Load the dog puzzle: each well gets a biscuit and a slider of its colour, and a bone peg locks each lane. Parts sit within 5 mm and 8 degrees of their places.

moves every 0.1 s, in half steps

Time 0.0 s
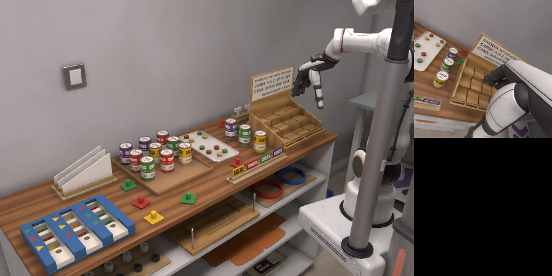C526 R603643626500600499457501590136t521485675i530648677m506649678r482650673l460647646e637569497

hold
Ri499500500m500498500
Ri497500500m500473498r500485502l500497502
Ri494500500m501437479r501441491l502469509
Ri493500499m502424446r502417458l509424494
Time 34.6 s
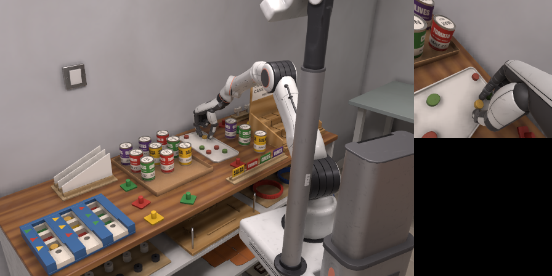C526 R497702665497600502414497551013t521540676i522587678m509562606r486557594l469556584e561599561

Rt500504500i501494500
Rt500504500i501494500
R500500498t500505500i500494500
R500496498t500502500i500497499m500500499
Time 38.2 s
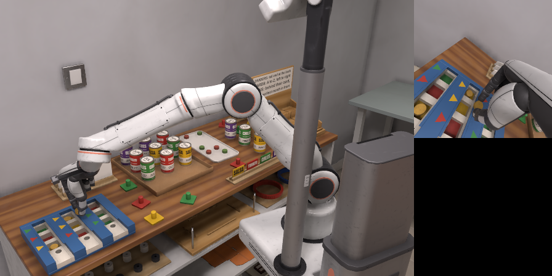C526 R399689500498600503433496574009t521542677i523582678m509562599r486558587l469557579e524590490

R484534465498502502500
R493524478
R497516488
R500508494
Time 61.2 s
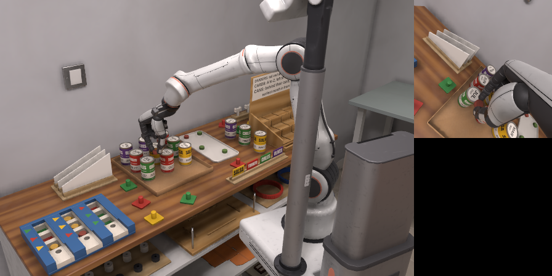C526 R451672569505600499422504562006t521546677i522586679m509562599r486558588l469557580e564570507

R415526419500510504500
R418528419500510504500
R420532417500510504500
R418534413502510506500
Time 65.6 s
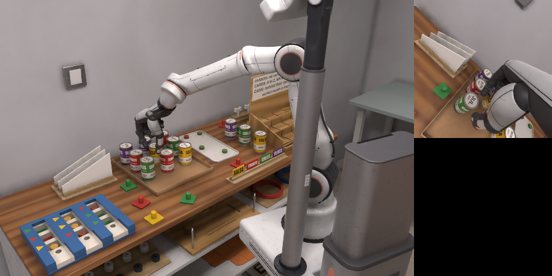C526 R451670575503600505423499564027t521532677i522600678m509562605r486557594l470556585e563570507

R575488601500490498500
R573494601500492500500
R573500601500492500500
R571508602500492500500
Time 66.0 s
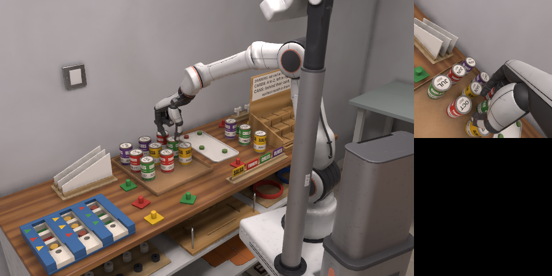C526 R466669597503600504419500558027t521532677i522600678m509562605r486557594l470556585e566570512

R571516604500492500500
R569526600500494502500
R568540596500494502500
R566554590500494504500
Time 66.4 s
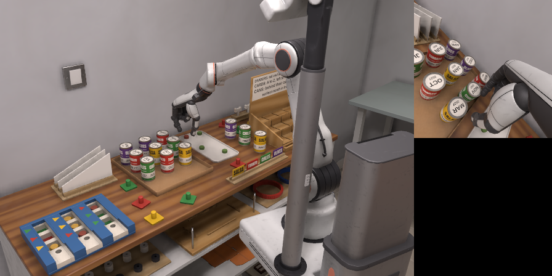C526 R481675619501600503416499554027t521532677i522600678m509562605r486557594l470556585e565574523

R560562582500494504500
R553572567500494504500
R541570549500496504500
R530558532
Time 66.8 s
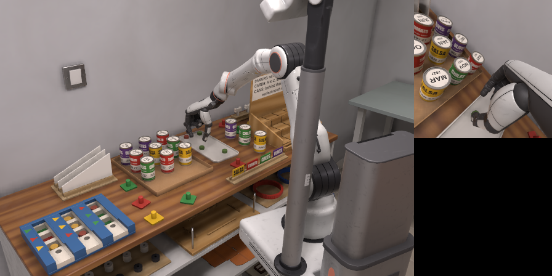C526 R492690634498600501414497550027t521532677i522600678m509562605r486557594l470556585e563580537

R521544519500500502500
R513530509
R508522505
R504510502
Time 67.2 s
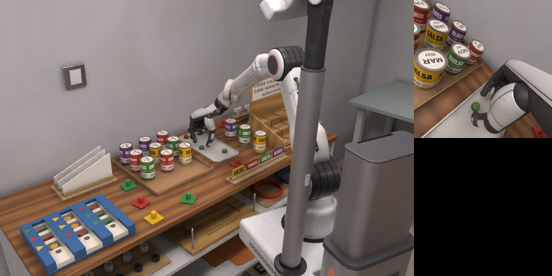C526 R495698638497600501413496550027t521532677i522600678m509562605r486557594l470556585e563583542

hold
hold
hold
hold
R500498496
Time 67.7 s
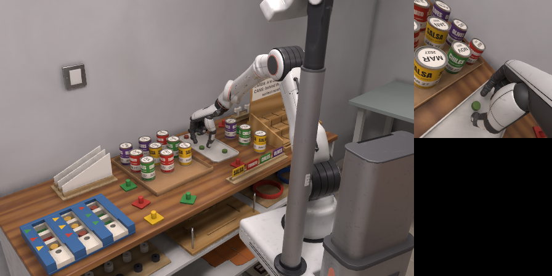C526 R495698638497600501414497550027t521532677i522600678m509562605r486557594l470556585e563583542

hold
hold
hold
R502504500t500506499i499496500
R502510500
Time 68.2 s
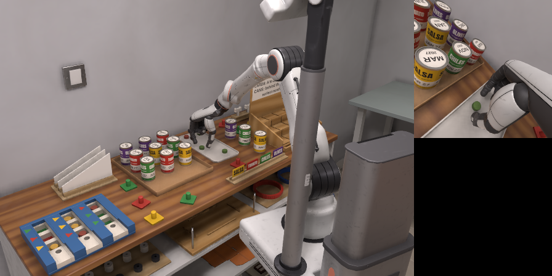C526 R495699638497600501414497550026t521533677i522599678m509562605r486557594l470556585e563583542

R502512498t500505500i500496500
R502510498t500503500i500495500
R502508498t500503500
R500506500t500504500i500496500
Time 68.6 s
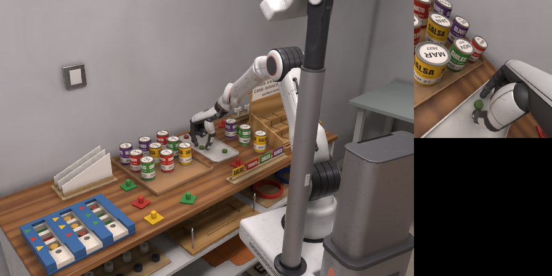C526 R495701637497600501414497550017t521539676i521594678m509562605r486557594l470556585e563584543

Ri500495500
Rt500504500i500495500
Rt500504500i500495500
Rt500504500i501495500
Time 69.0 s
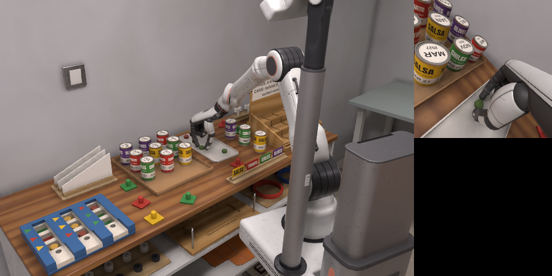C526 R495702638497600501414497550011t521543677i522588678m509562605r486557594l470556585e562584544

Rt500504500i501495500
R502500498t500505500i501495500
R502496498t500501500i500499500
R502490496t500503499i500497499m500500498r500501498l500500498
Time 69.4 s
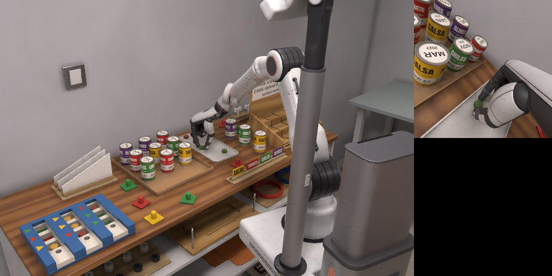C526 R495701638497600501414497550007t522545677i522585679m509562605r486557594l470556585e562584544

R499478490m500500496r500501496l500500496
R495466482t500506499i500495499m500500495
R492452470502502500500m500500496r500500497l500501497
R487440459
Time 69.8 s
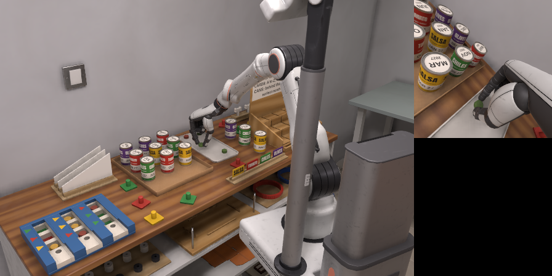C526 R493695634497600502414496551007t521545677i522585679m509562600r486558589l469556581e564580538

R480424441502500502500
R471416424502500502500m500500499r500501499l501500499
R462420408502502500500
R453432401500502500500
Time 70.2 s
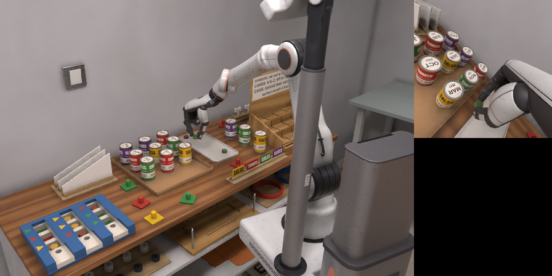C526 R487678619496600505415494552007t521545677i522585679m509563599r486558588l470557579e568572522

R447448397500500500500
R443462394500500502500
R437476390500502502500
R435486392500504502500
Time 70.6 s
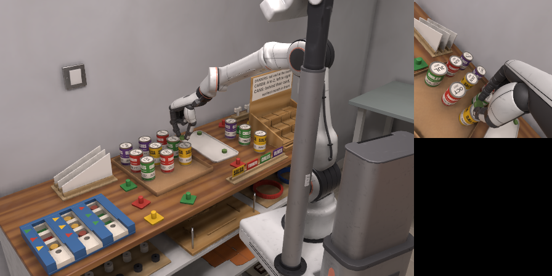C526 R475670596495600506415493553007t521545677i522585679m509563599r486558588l470557579e572569507

R440494404498506500500
R446498411498508502500
R446502415498508502500
R446506417498508502500
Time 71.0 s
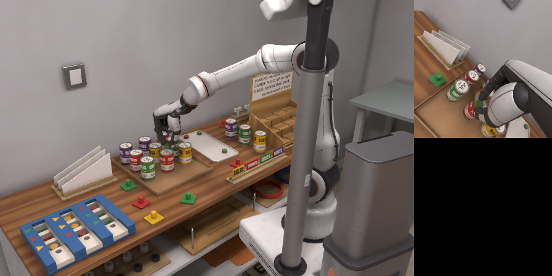C526 R462669576495600507418492557007t521545677i522585679m509563599r486558588l470557579e574568502

R442510416496508502500
R440512410496510502500
R431514400498510500500
R429514396498510500500
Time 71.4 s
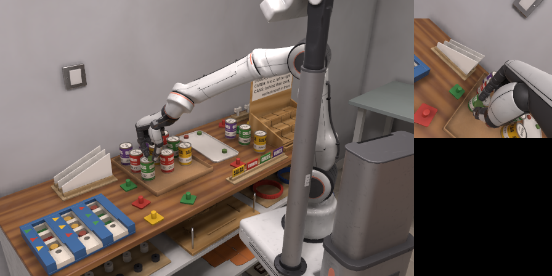C526 R450672559496600506422493563007t521545677i522585679m509563599r486558588l470557579e569569502

R429516398496510502500
R429520400496510502500
R427524401496510500500
R427530403496510500500
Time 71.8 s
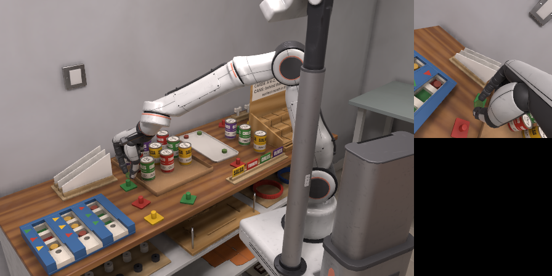C526 R432677534496600505428494570007t521545677i522585679m509563599r486558588l470557579e556572500

R430538406496508500500
R438546418496508500500
R447550431498506500500
R461548450498504500500
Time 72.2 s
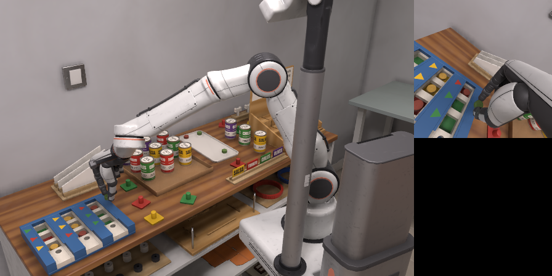C526 R418687516498600504433496574007t521545677i522585679m509563599r486558588l470557579e539579495

R472540468
R485526483
R491518489
R498510494
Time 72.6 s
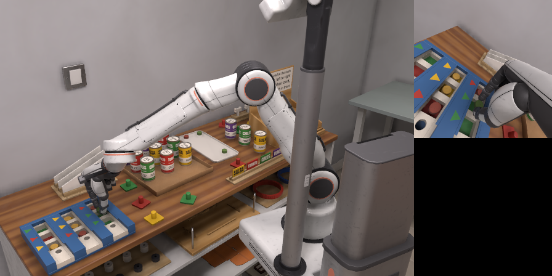C526 R414694510498600503434496575007t521545677i522585679m509563599r486558588l470557579e533583493

hold
R502498500
hold
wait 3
R504498502
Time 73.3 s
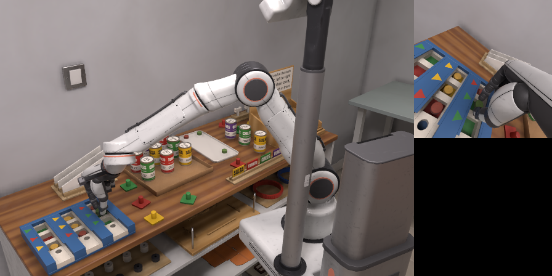C526 R413695510498600503433496575007t521545677i522585679m509563599r486558588l470557579e533583493

hold
R502498502
hold
hold
R502502500t500502499i500497499
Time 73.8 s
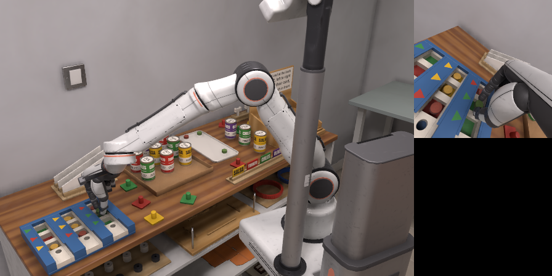C526 R413695510498600503433496575007t521545677i522585679m509563599r486558588l470557579e533583493

R502504500t500501500i500499500
Rt500499500i500501500
Rt500499500i500502500
Rt500498500i500503500
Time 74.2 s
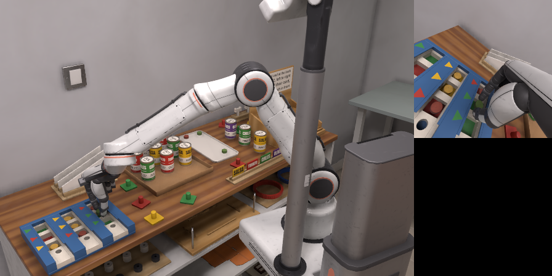C526 R413695510498600503434496575009t521544677i522586679m509563599r486558588l470557579e532583493

R504494502t500497500i499503500
R509486507t500493500i499508500m500500502r500499502l500499502
R517476513t500489499i499513499m500500503r500500503
R534466524498498500500t500492499m499499505r500500503l500500502
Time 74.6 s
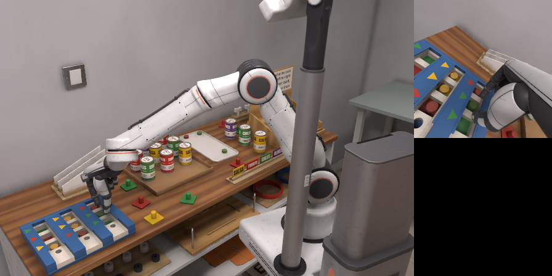C526 R416692512497600503433496574023t521534677i521596678m509563602r486558590l469556581e535582494

R552460535498494498500m499500503r500500503l500500503
R578460551498492498500m500500503
R594462562498492498500r500499502
R603468571498492496500l501500501
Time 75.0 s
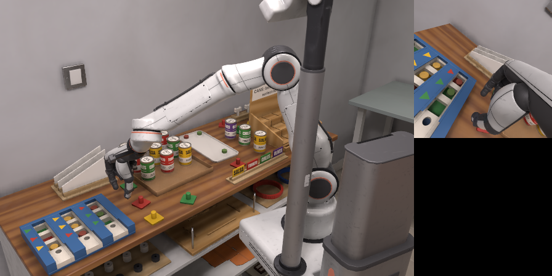C526 R433684524498600501429498570028t521532676i521601678m509562605r486557593l469556584e551573498

R601478572498492496500
R599484574500492496500
R599488580500494496500
R596490582498494496500
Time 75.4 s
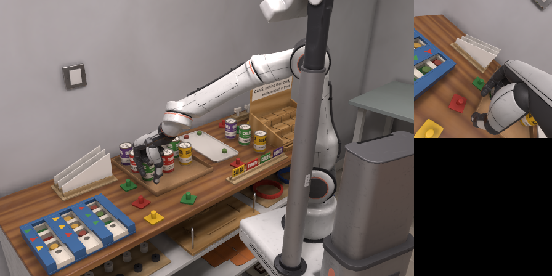C526 R454681540500600500425500566028t521532676i521601678m509562605r486557593l470556584e570568499

R596494586500494496500
R592496586500494498500
R590500588500496498500
R586502591502496498500
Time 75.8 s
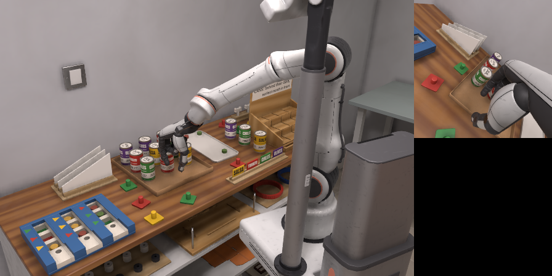C526 R474681559500600498422501563028t521532676i521601678m509562605r486557593l470556584e581568497

R582504589502496498500
R576506589
R574510589502498498500
R574512593502496498500
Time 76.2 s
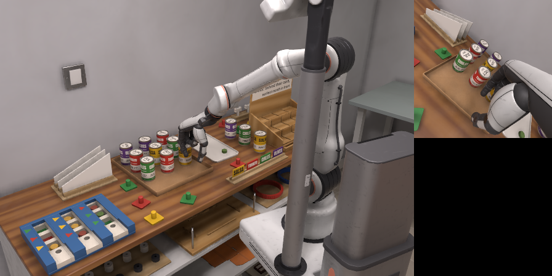C526 R490682579500600499421501561028t521532676i521601678m509562605r486557593l470556584e582568497

R575514599
R571518602504498500500
R569522602
R567526606504498500500
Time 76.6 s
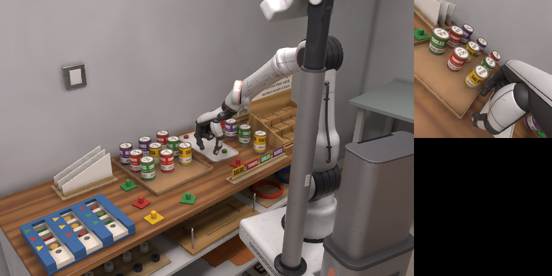C526 R505686601499600499420500559028t521532676i521601678m509562605r486557593l470556584e577568506

R563530606504500502500
R557532598504500502500
R550532589t500501500
R539532572504500500500
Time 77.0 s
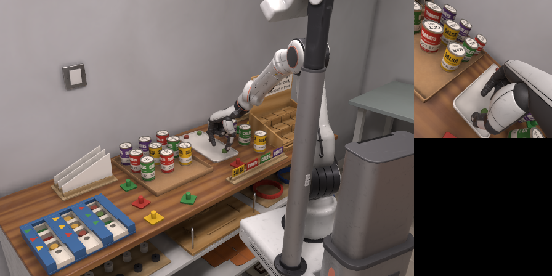C526 R516693622497600500419498559027t521532676i521601678m509562605r486557593l470556584e574572523

R527528550
R518520533
R513512521
R509508509
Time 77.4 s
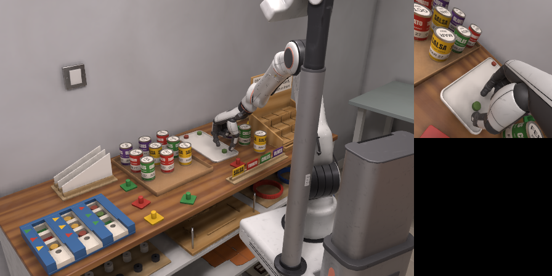C526 R520698630497600501419497559027t521533676i521601678m509562605r486557593l470556584e573575531

hold
R500498498
hold
hold
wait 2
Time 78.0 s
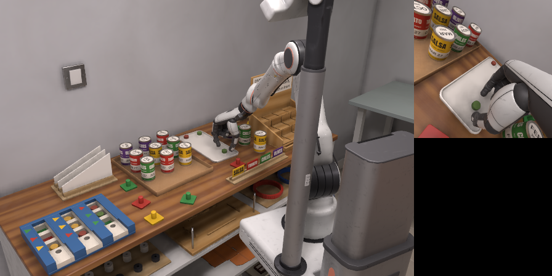C526 R520698630498600502419497559027t521533676i521601678m509562605r486557593l470556584e573575531

R500498496
hold
hold
Rt500499500
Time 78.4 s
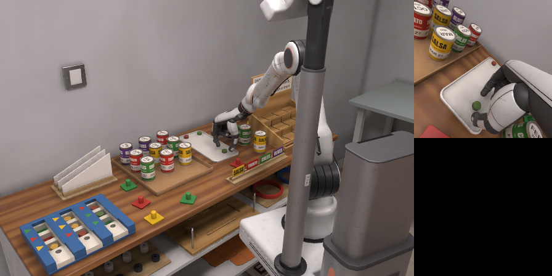C526 R520698629498600502419497559027t521533676i521601678m509562605r486557593l470556584e573575531

R500504500t500504500i500496500
R500510500
R502512498i500496500
R502510498t500503500i500496500
